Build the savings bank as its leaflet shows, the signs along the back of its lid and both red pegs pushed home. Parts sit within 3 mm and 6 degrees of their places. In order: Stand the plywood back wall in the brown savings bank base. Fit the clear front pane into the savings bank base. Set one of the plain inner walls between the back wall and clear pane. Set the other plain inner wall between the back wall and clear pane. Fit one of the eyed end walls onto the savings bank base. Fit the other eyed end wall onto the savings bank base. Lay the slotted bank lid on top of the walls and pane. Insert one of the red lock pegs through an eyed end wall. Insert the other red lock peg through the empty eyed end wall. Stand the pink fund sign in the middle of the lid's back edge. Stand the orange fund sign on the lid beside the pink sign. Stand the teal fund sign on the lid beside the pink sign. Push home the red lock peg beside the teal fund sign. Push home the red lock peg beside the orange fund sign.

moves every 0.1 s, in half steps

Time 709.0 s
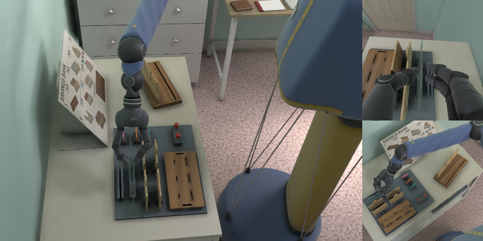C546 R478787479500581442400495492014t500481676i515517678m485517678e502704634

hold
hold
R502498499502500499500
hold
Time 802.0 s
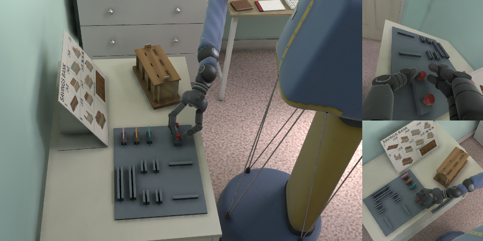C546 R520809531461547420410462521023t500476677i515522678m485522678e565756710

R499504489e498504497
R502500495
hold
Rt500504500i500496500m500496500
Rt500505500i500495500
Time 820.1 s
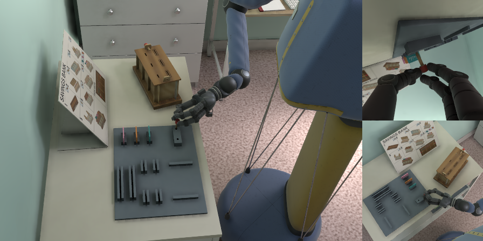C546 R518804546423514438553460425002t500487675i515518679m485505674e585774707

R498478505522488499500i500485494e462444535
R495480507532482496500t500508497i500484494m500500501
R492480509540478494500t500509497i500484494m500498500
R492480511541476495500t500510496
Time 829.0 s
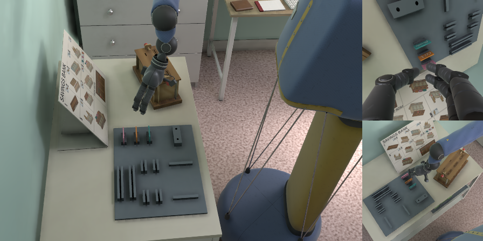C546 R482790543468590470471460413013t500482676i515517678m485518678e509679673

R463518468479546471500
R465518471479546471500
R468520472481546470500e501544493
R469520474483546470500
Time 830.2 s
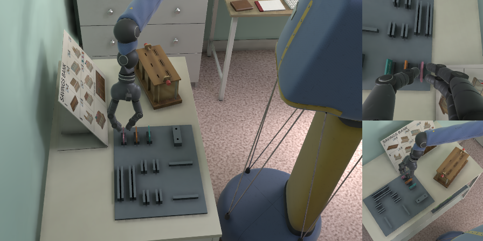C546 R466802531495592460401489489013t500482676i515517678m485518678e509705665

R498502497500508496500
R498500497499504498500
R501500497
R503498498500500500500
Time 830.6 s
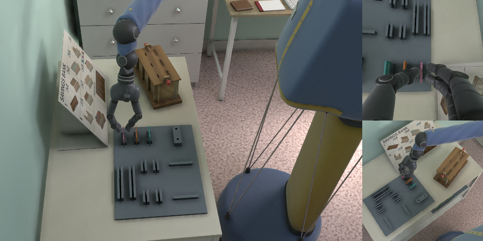C546 R466803531495591460401491492013t500482676i515517678m485518678e509706664

hold
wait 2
R501510497
R499524498
R499532498
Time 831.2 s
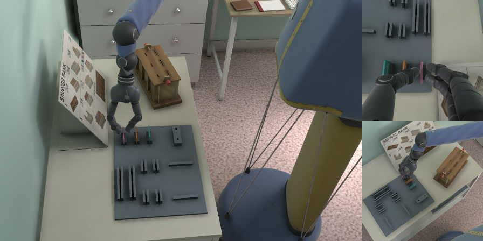C546 R466805531495592460401491492013t500482676i515517678m485518678e509708664

R502530499
R503524498
R502516499
R502508499
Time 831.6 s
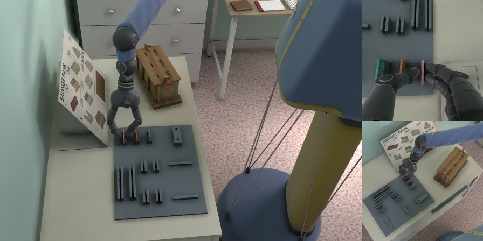C546 R465811531495591460401491492013t500482676i515517678m485518678e510711663

hold
R503498496
Rt500505500i500495500m500495500
hold
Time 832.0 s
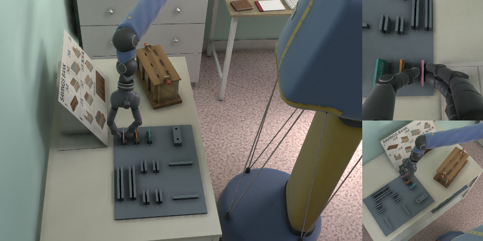C546 R465811530495591460401491492012t500482677i515517678m485517678e510712663

Rt500505500
Rt500505500i500495500m500495500
Rt500505500i500495500m500495500
Rt500502500i500495500m500495500
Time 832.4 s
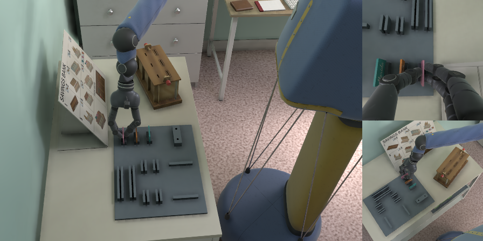C546 R466811530495591460401491492001t500488677i515512678m485512678e510712663

Rt500505497i500496498m500496498
Rt500517491i500488494m500488494
Rt500528484i500480489m500480489
Rt500530483i500478489m500478489
Ri500478489
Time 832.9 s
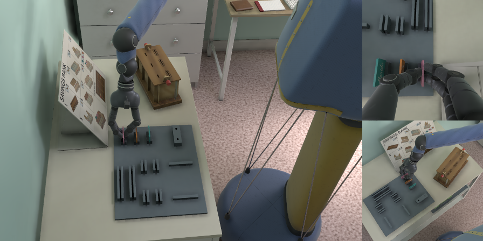C546 R466811530495591460401491492000t500490676i515510677m485510677e510712663

hold
Rm500478489
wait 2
R502480499e496486500
R502464499e495476503
R504462503
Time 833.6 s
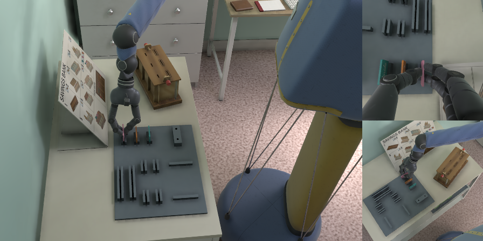C546 R466807531495591460401491492000t500490676i515510677m485510677e510709664

R505470509499498503500
R510474526498496508500
R516470544495494512500
R526460566493492516500e538488596
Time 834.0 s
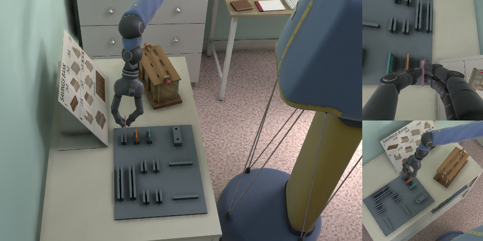C546 R468801538490590457402484489000t500490676i515510677m485510677e512706672

R530452582491490521500e551482616
R532450590491490521500e562482623
R533450592492490518500e569484619
R533450592493490516500e575484614
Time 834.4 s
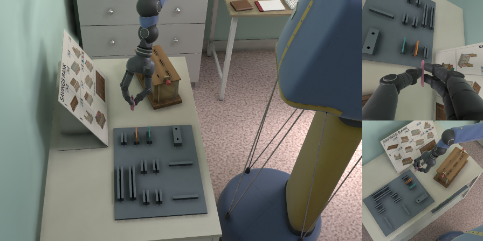C546 R475790558480585451407468484000t500490676i515510677m485510677e525702698

R533452592494490515500e581480611
R532456594496492514500
R533460596498492513500
R534464598497490511500
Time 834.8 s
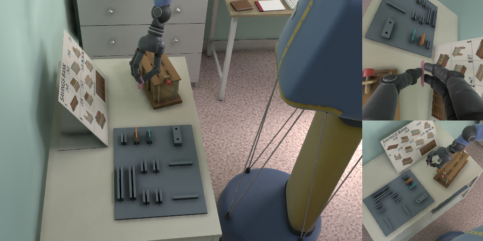C546 R482781579474581448412458479000t500490676i515510677m485510677e543698720

R533468599499488510500e601480590
R534476600500488509500e601476581
R533486599502490508500e602480576
R529500596502492503500e594486562
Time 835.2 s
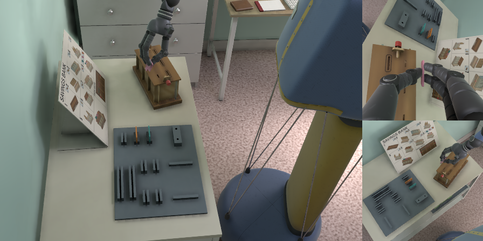C546 R489777601472579446417452472000t500490676i515510677m485510677e565693738

R526508586504494500500e577486546
R518514561505496497500
R511514533
R506510515
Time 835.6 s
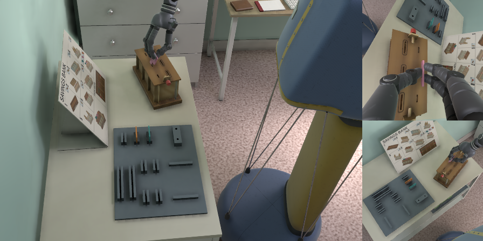C546 R492780614474581447417454469000t500490676i515510677m485510677e577692745

R504504507502500499500
R503500501
hold
hold
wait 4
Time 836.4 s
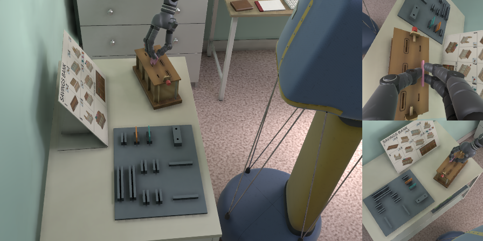C546 R492781614475581447417454469000t500490676i515510677m485510677e577692745

R503502498499500498500
R505508497
R505508497498500501500
R503506496
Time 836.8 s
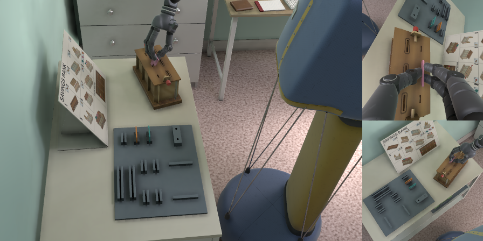C546 R493782614475581446417454469000t500490676i515510677m485510677e578693745

R503502498
R503500498501500497500
R498498497506500485500
R490496494513500474500
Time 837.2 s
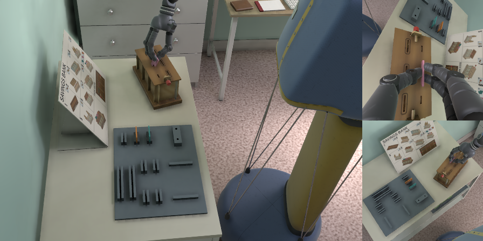C546 R492783614481583448414460468000t500490676i515510677m485510677e575692744

R485496490516498468500
R482496489515500466500
R485498490515500469500e417476446
R489500492514500472500
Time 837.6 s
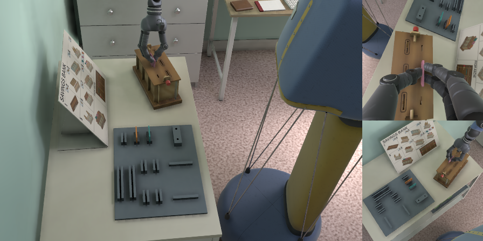C546 R489784613501590457407485465000t500490676i515510677m485510677e558688733

R494502497509500483500
R499506498503500494500
R502506499502500499500
R502504499
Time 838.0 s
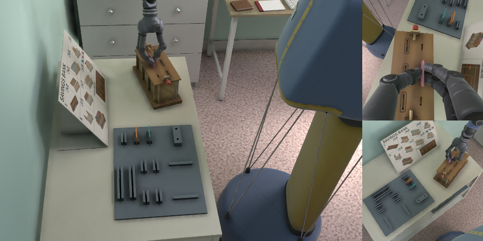C546 R489785613506591459407491465000t500490676i515510677m485510677e552687729

hold
hold
hold
R503498496
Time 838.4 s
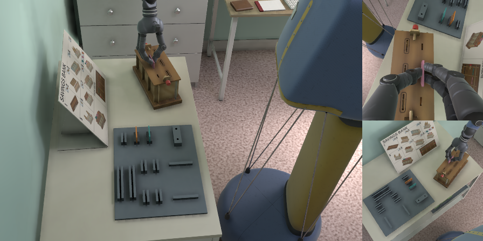C546 R489785613506591460407491465000t500490676i515510677m485510677e552687729

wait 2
Rt500521489i500483492m500483492
Rt500507497i500494498m500494498
Rt500499500i500501500m500501500
Rt500498500i500502500m500502500
Rt500497500i500503500m500503500
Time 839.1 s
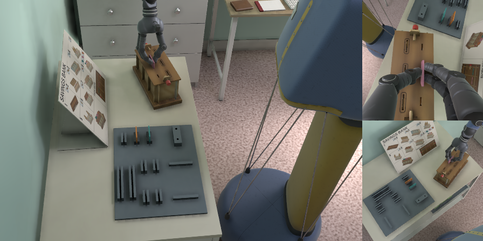C546 R489785613506591460407491465002t500487676i515512678m485512678e552687729

Rt500496500i500504500m500504500
Rt500494500i500505500m500505500
hold
hold
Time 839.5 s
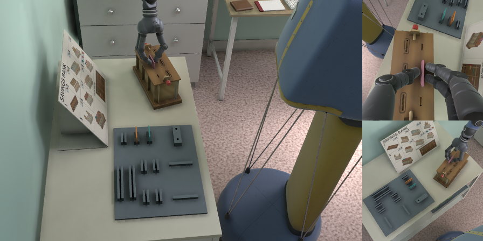C546 R489786613506591460407491465012t500482676i515517678m485516678e552687729

hold
hold
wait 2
R502480499
R502462499
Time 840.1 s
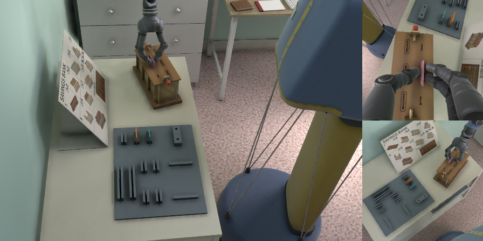C546 R489783613506591459407491465013t500481676i515517678m485517678e552687729

R502456495
R501462490500502500500
R500468472497504502500
R498472451491506505500e496498497
